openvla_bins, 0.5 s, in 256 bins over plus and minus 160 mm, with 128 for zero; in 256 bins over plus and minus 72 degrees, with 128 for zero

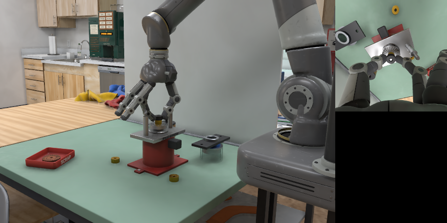R -29 8 1090, -1 98 22, -90 8 -42, 19, tips 0 -23 175, 30 123 159, 0 20 178, -30 122 159. Camera 415, 1 -98 -22

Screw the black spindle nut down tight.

128 128 128 127 203 145 5 128 133 125 128 119 134 128 122 125 128 118 134
